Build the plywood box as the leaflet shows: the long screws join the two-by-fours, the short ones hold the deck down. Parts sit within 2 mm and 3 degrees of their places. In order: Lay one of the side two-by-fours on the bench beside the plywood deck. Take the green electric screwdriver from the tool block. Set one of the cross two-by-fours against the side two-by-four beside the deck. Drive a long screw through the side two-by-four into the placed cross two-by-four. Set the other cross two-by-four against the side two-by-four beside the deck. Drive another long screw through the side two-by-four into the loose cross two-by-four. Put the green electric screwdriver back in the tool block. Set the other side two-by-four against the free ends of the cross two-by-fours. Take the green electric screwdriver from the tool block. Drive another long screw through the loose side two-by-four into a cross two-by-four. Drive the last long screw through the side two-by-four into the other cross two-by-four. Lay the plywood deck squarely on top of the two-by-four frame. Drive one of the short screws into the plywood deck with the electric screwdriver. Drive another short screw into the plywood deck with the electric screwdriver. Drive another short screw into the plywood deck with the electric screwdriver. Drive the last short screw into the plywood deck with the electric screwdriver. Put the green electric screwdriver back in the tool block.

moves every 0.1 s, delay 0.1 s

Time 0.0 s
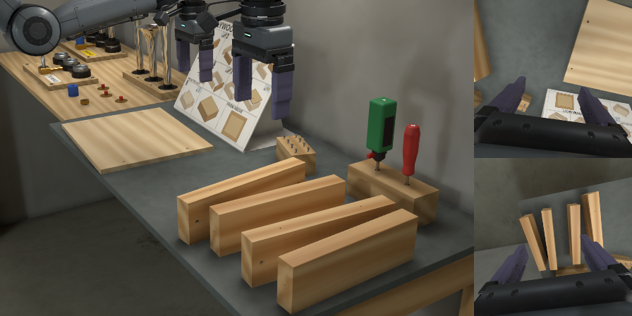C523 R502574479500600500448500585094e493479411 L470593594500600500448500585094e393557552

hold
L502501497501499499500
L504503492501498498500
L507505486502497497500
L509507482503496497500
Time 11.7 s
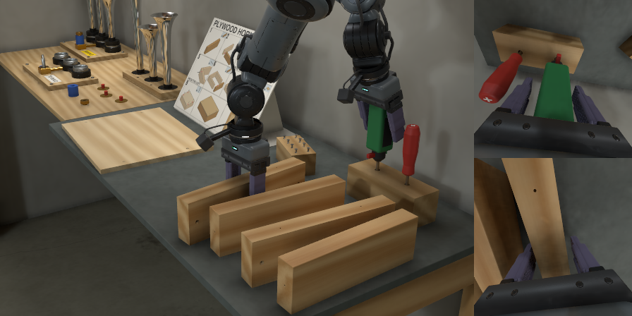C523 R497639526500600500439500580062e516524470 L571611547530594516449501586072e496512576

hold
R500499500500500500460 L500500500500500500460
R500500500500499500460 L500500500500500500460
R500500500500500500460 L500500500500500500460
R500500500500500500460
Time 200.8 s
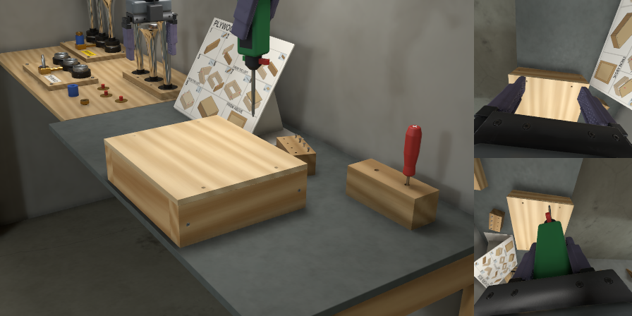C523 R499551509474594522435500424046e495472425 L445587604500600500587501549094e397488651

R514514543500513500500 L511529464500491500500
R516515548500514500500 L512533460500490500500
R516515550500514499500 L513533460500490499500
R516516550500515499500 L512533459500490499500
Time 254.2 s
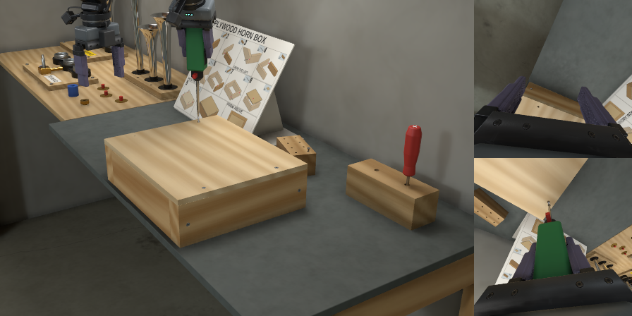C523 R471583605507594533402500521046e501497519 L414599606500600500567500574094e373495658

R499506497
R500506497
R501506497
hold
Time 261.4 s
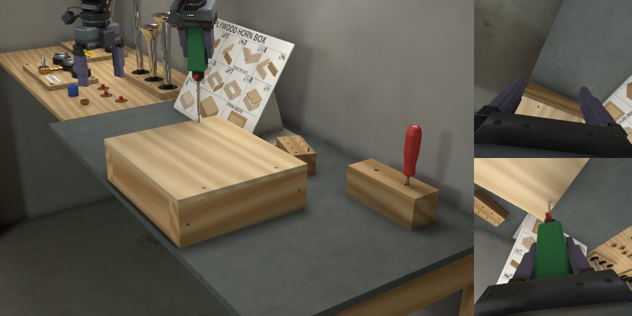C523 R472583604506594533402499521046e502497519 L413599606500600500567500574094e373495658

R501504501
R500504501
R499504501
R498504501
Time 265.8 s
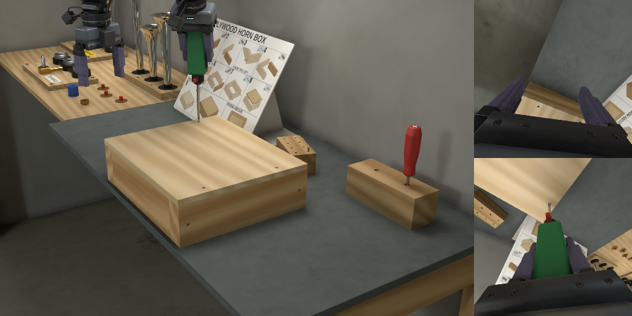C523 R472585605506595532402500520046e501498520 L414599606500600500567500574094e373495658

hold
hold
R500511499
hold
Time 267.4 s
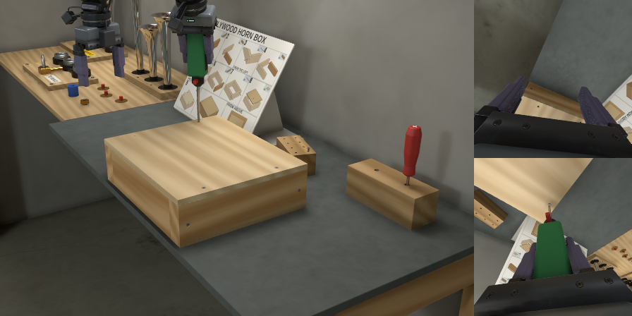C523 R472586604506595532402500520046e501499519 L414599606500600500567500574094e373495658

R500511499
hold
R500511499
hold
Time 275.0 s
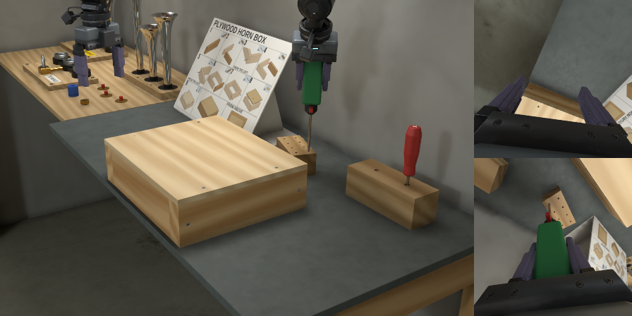C523 R537597584504594533401500512046e509496500 L413599606500600500567500574094e373495658

R500500499
R500497499500500500500
R500494500
R500491501
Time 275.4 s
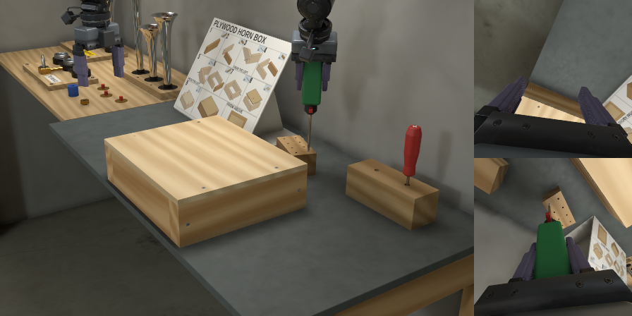C523 R536596583504594533401500512046e510496499 L413599606500600500567500574094e373495658

R500489501
R500487500
R501485500
R501484500
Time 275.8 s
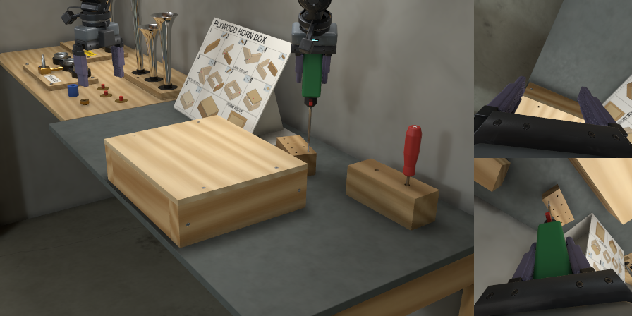C523 R536591584504594533401500512046e511493497 L413599606500600500567500574094e373495658

R500483500
R500484500
R500487500e503491498
R500493500e502493500
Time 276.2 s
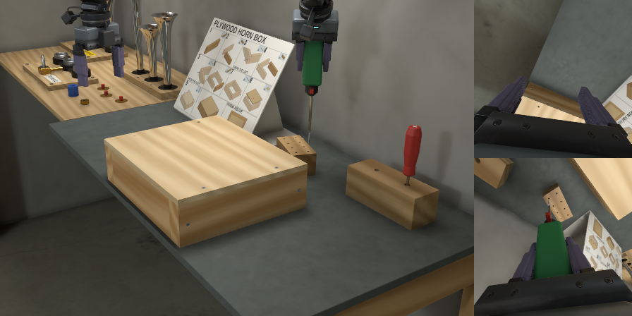C523 R536585583504594533401500512046e512490495 L413599606500600500567500574094e373495658

hold
hold
hold
hold
R491494500500496500500
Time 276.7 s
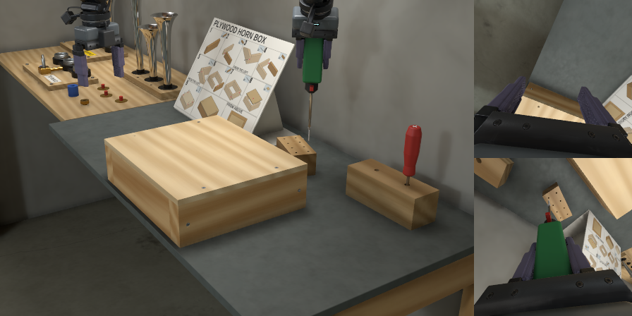C523 R536584583504594533401500512046e512489496 L413599606500600500567500574094e373495658

R480488499500492500500
R470483498500487500500
R461480498500483500500
R454480498500481500500
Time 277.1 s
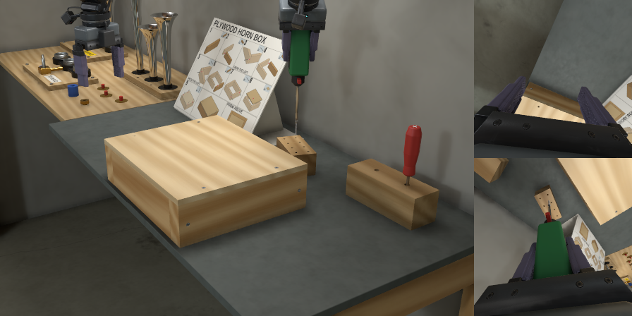C523 R524578583498594534400500493046e513486491 L413599606500600500567500574094e373495658

R450483497500480501500
R449486497500480501500e502489499
R449489497500480500500
R448493497500480500500
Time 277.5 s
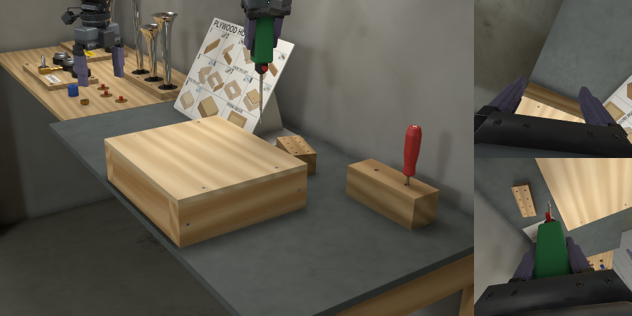C523 R501572582488594531407500464046e514482490 L413599606500600500567500574094e373496658

R447497496500481501500
R447500497500481501500
R448502497500481500500
R448503496500481500500e496500519
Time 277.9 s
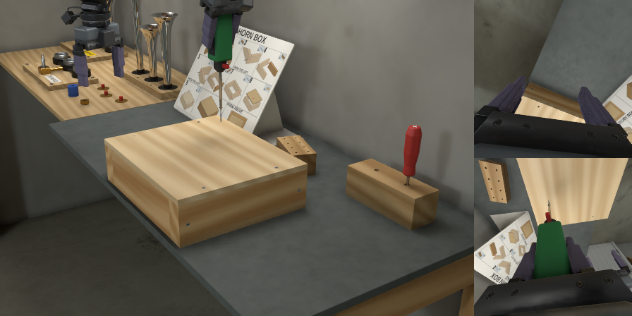C523 R478572581479594527421500438046e513483495 L413599606500600500567500574094e373496658

R448502495500481500500
R449500496500481500500
R448499496499481501500
R448495496499481501500
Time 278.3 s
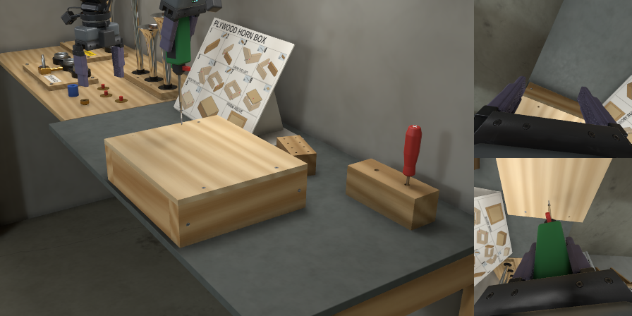C523 R454572579472594519443499418046e510484506 L413599606500600500567500574094e373495658

R450494496500481500500
R456497496500483500500e488498529
R464502497500486500500
R478509498500491500500
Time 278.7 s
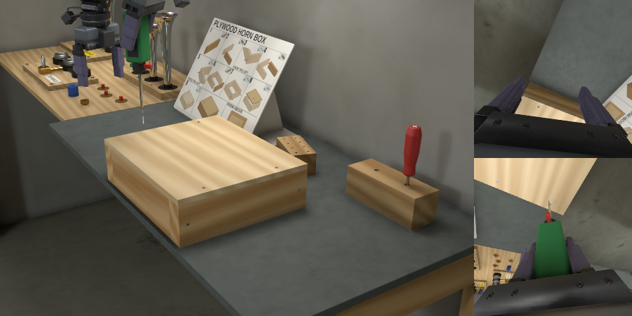C523 R435572577468594511466499406046e505484519 L413599606500600500567500574094e373495658

R490513499
R498509500
hold
hold
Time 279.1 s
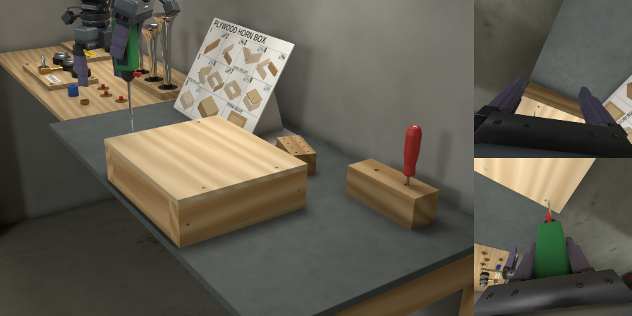C523 R432576577468594510469499405046e504487520 L413599606500600500567500574094e373495658

hold
R501501505
R501502509
R500504508
R500505503
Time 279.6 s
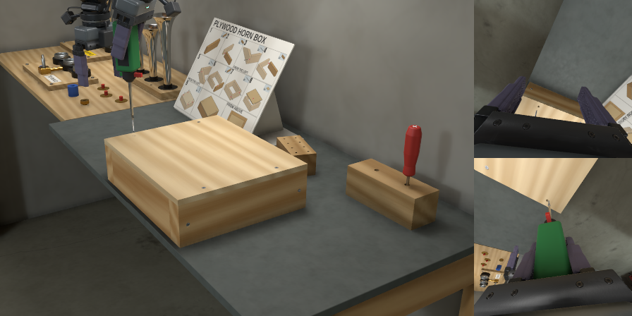C523 R432577580468594510469499405046e503488522 L413599606500600500567500574094e373495658

R500506500
R500505500
R500505501
R500506500
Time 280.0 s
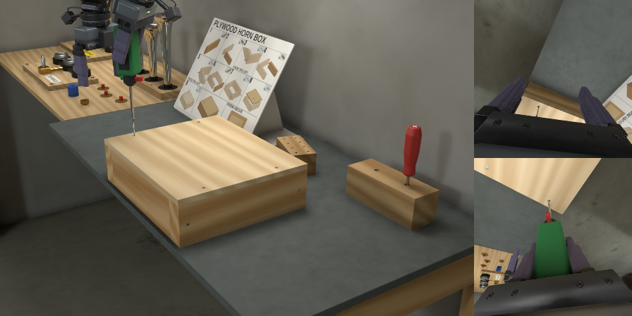C523 R432580580468594510469499405046e502490522 L413599606500600500567500574094e373495658

R500506499
R501506499
R501505500
R501503500
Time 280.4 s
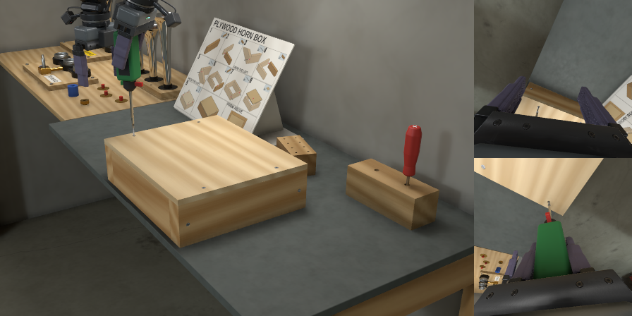C523 R432583580468594510469499405046e502491522 L413599606500600500567500574094e373495658

R501503499
hold
R500504498
hold
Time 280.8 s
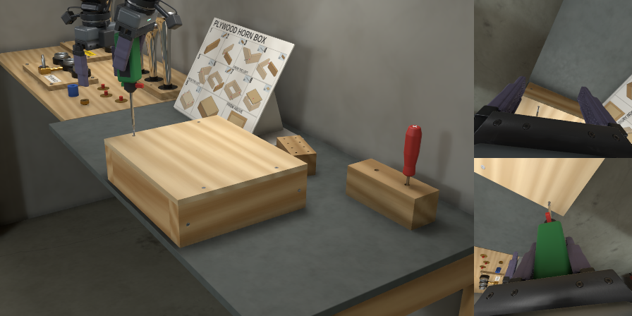C523 R432583580467594510469499405046e502492522 L413599606500600500567500574094e373495658

R500505499
hold
R500505499500500500500
hold
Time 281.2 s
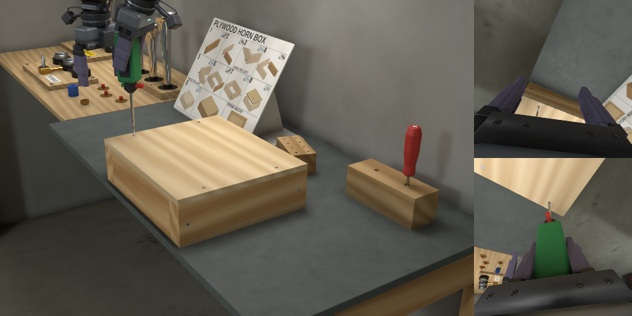C523 R432583580467594510469499405046e502492522 L414599606500600500567500574094e373495658

hold
hold
R500505499
hold
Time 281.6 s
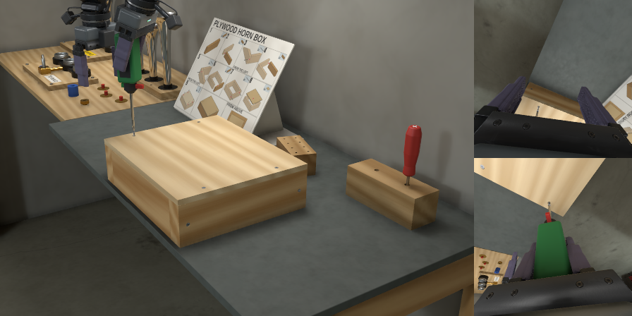C523 R432583580467594510469499405046e502492522 L414599606500600500567500574094e373495658

hold
hold
R500505499
hold
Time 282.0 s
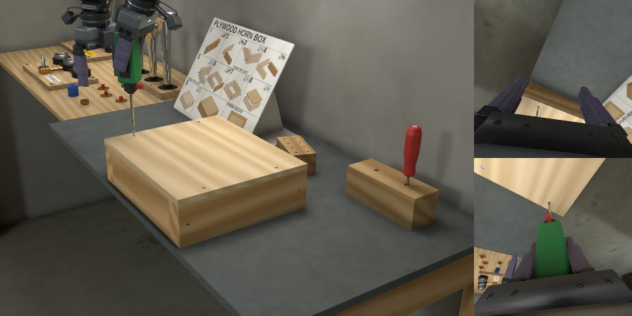C523 R432583580467594510469499405046e502492522 L414599606500600500567500574094e373495658

hold
R500505499
hold
hold
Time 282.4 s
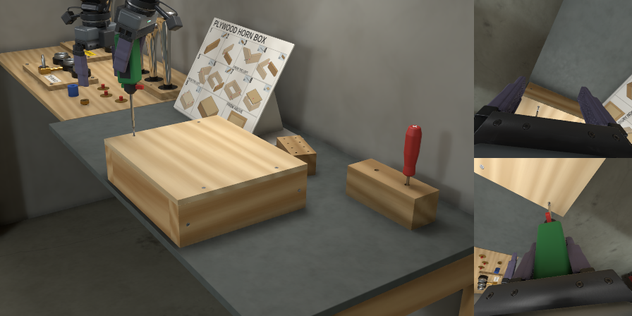C523 R432584580467594510469499405046e502492522 L414599606500600500567500574094e373495658

hold
hold
hold
hold
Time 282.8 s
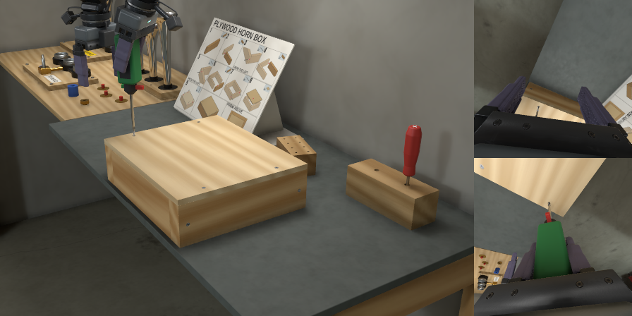C523 R432584580467594510469499405046e502492522 L414599606500600500567500574094e373495658

hold
hold
R500505500
R500507500
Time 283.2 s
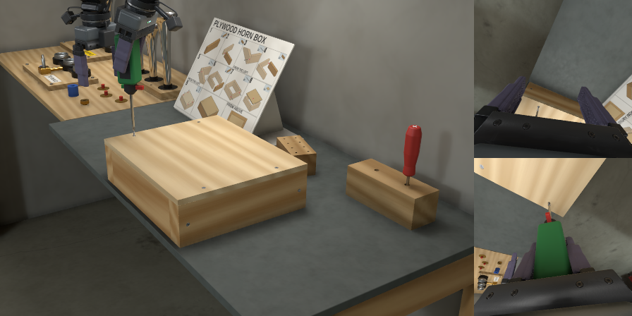C523 R432584580467594510469499405046e502492522 L414599606500600500567500574094e373495658

R500509499
R500510499
R500512499
R500513499
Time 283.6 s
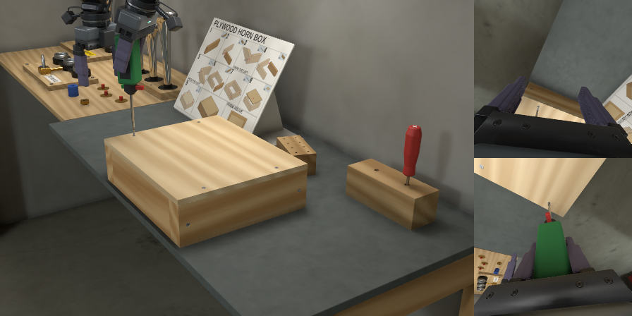C523 R432584580467594509470498405046e501492522 L414599606500600500567500574094e373495658

hold
hold
R500513498
hold
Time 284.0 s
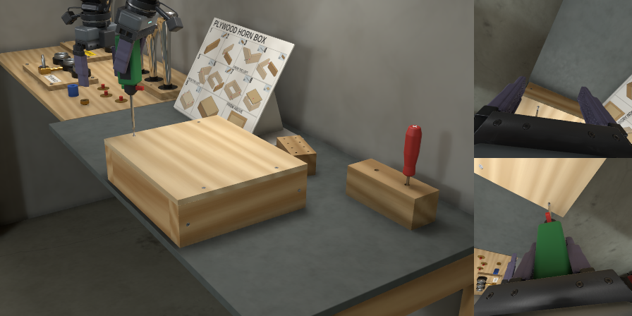C523 R432584580467594509470498405046e501492522 L414599606500600500567500574094e373495658

hold
hold
R500512499
R500512499
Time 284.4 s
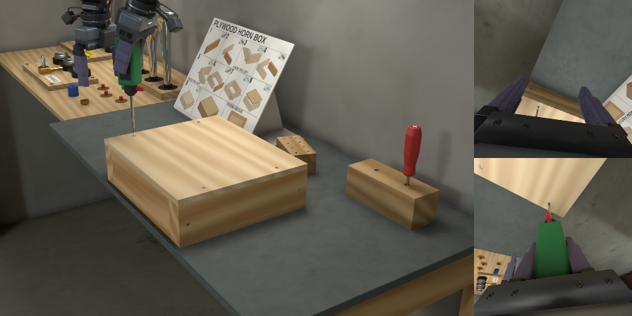C523 R432585580467594509470498405046e501493522 L414599606500600500567500574094e373495658

hold
R499512498
hold
R500512499
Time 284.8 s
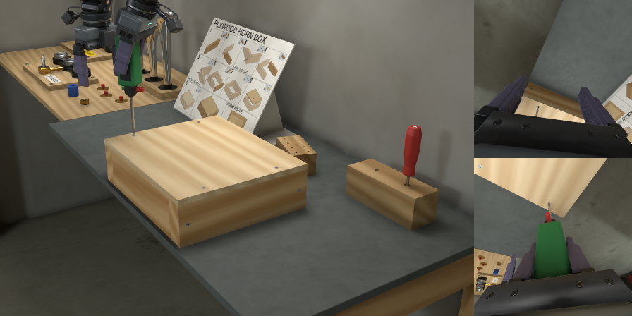C523 R432585580467594509470498405046e501493522 L414599606500600500567500574094e373495658

hold
hold
hold
R500511498
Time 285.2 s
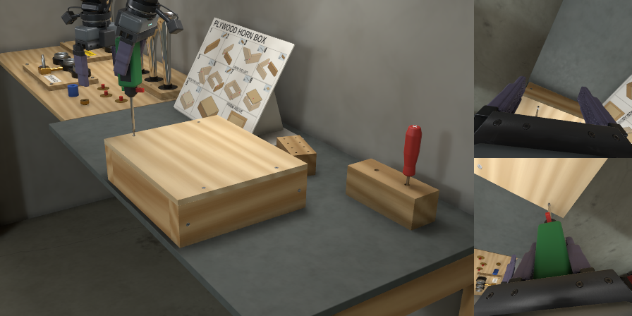C523 R432585580467594509470498405046e501493522 L414599606500600500567500574094e373495658

R500511499
R500511499
R500511499
hold
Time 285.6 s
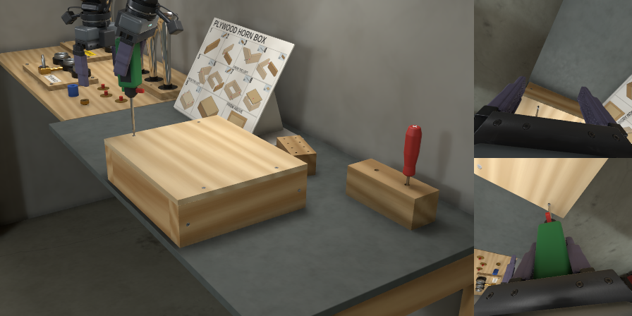C523 R432586580467594509470498405046e501493522 L414599606500600500567500574094e373495658

R500511499
hold
R500511499
hold
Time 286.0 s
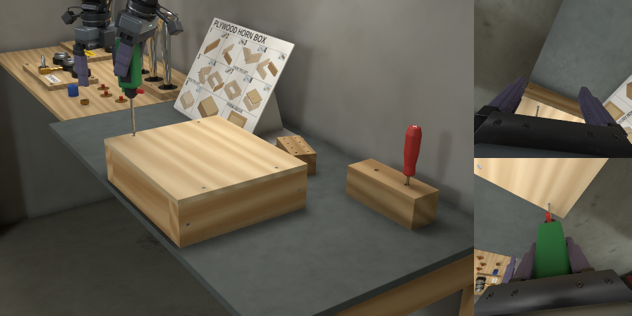C523 R432586580467594509470498405046e501493522 L414599606500600500567500574094e373495658

hold
R500511499
hold
hold
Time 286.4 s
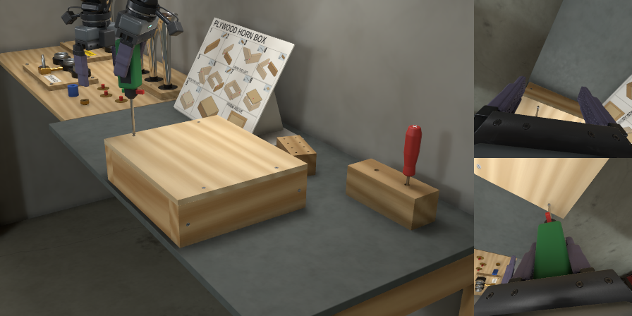C523 R432586580467594509470498404046e501494522 L414599606500600500567500574094e373495658

hold
R500510499
R500510499
R500510499
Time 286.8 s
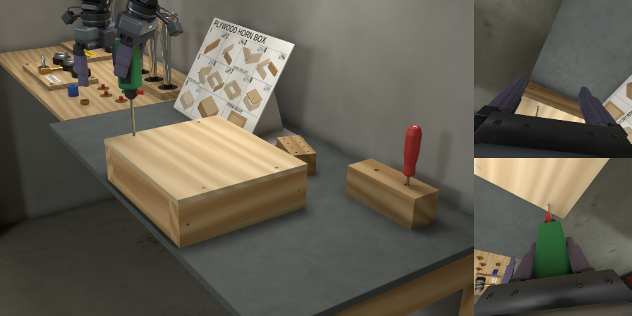C523 R432587580467594509470498404046e501494522 L414599606500600500567500574094e373495658

R500510499
R500510499
R500510499
R500510499
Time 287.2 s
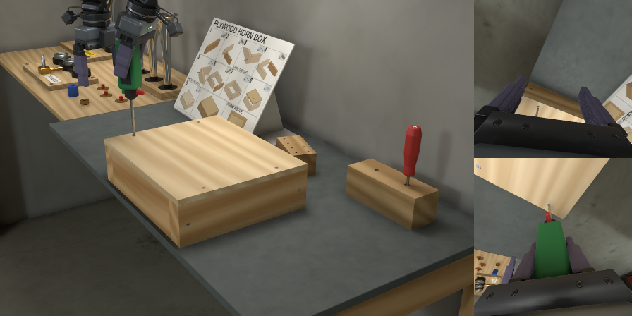C523 R432587580467594509471499404046e501494522 L414599606500600500567500574094e373495658

hold
hold
hold
hold
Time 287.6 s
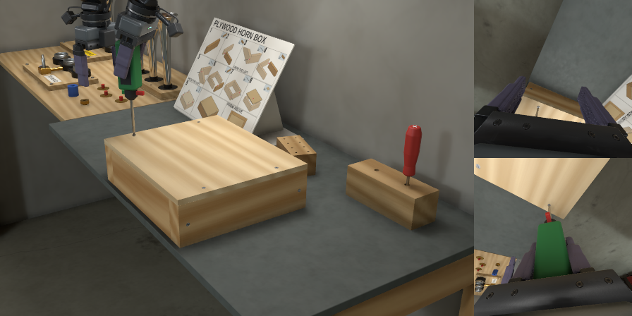C523 R432587580467594509471499404046e501494522 L414599606500600500567500574094e373495658

hold
hold
hold
hold
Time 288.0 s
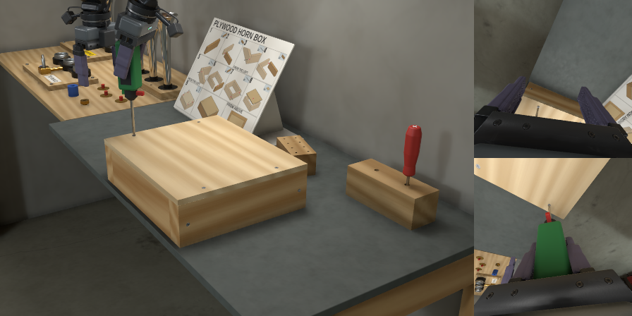C523 R432587580467594509471499404046e501494522 L414599606500600500567500574094e373495658

R500511499
R500514499
hold
hold
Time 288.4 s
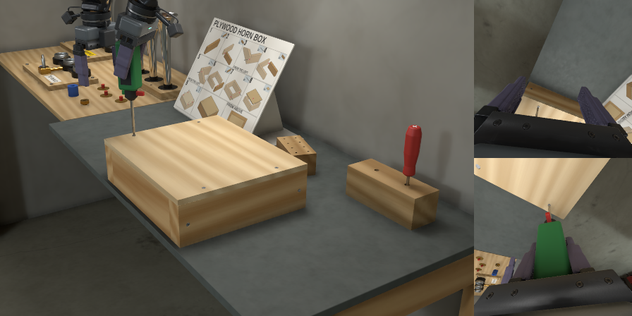C523 R432587580467594508471498404046e501494523 L414599606500600500567500574094e373495658

R500515498
hold
hold
hold
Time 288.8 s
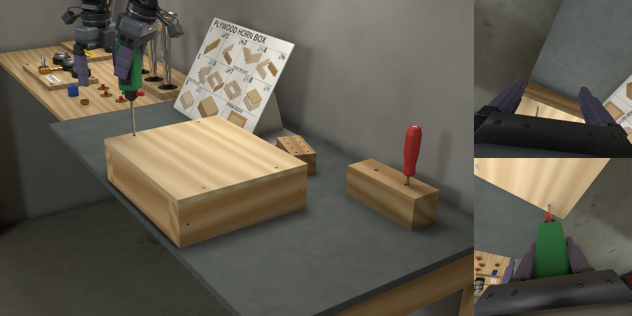C523 R433588580467594508471498404046e501494523 L414599606500600500567500574094e373495658

R500515499
hold
R499515498
R499515498
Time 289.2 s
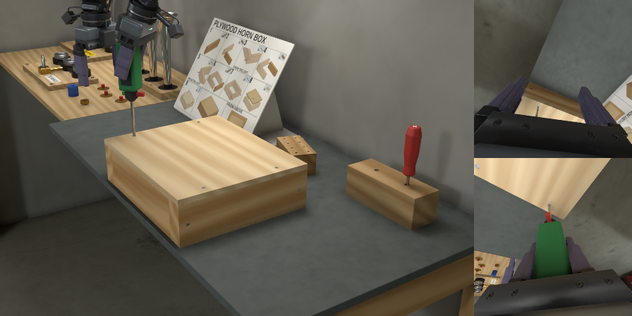C523 R433588580466594508471498404046e500495523 L414599606500600500567500574094e373495658

hold
hold
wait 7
R500510498
R500505498e501501498
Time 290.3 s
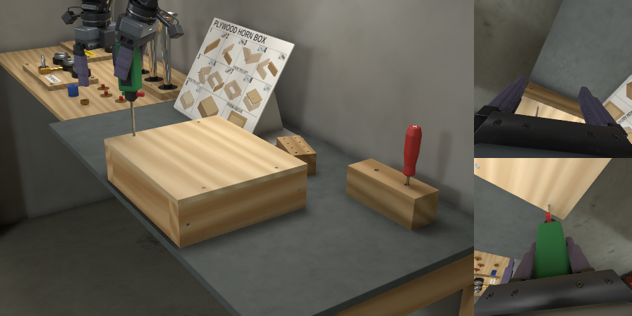C523 R432588580467594508472498404046e501495523 L414599606500600500567500574094e373495658

R500502499
R500497500
R500488500
R503479499500501500500
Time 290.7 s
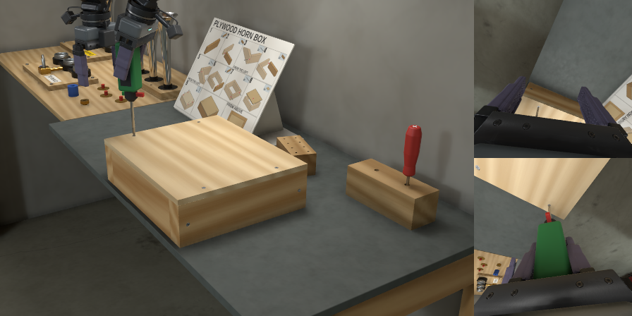C523 R432587580467594510469499405046e501493522 L413599606500600500567500574094e373495658

R518482497500508500500
R533488494500515500500
R545495491500521500500
R551500490500524500500
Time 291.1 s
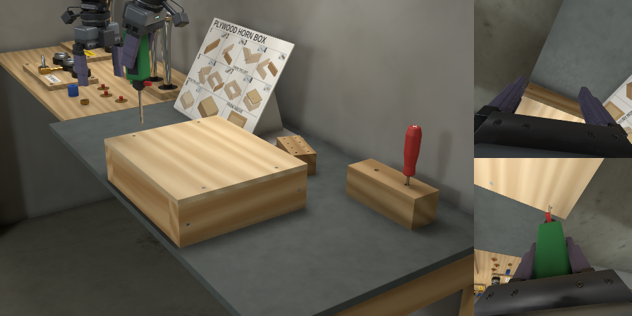C523 R442580578470594515454500411046e508490510 L413599606500600500567500574094e373495658

R553502489500525500500e515496455
R555501489500526500500e511494459
R555500489500526500500
R554499489500525500500
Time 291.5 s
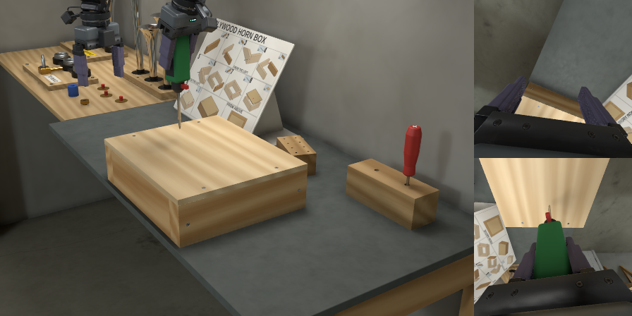C523 R466581573478594526423499436046e513488491 L413599606500600500567500574094e373495658

R554499489500525500500
R555498489500526499500
R555498488500526499500e501494473
R554498488500525500500e500494477
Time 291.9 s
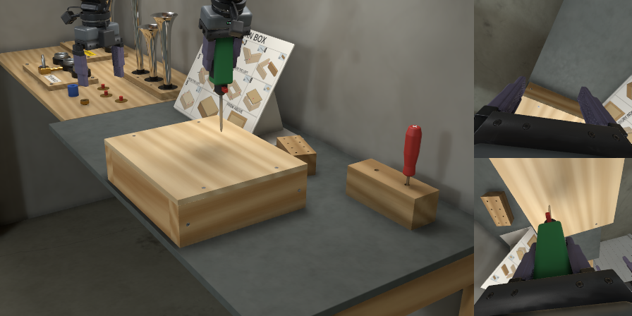C523 R490580567490594532404500471046e514487476 L413599606500600500567500574094e373495658

R555497488500525500500e499497480
R556497488500526500500e499497483
R555497488500526500500e499497487
R555498488500525499500e499499491
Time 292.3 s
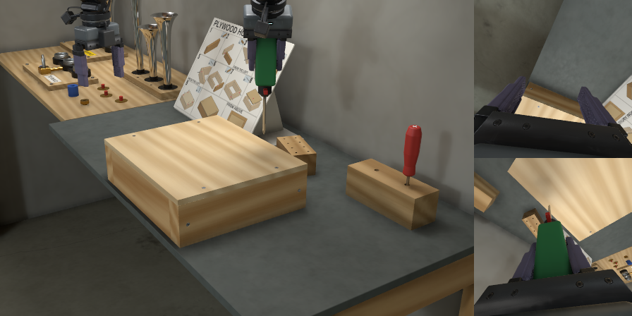C523 R515580561502594534401499510046e513485469 L413599606500600500567500574094e373495658

R555500487500525499500e499500494
R554502486500526500500e500500499
R554504487500526500500e500501502
R554505487500525500500e500505507
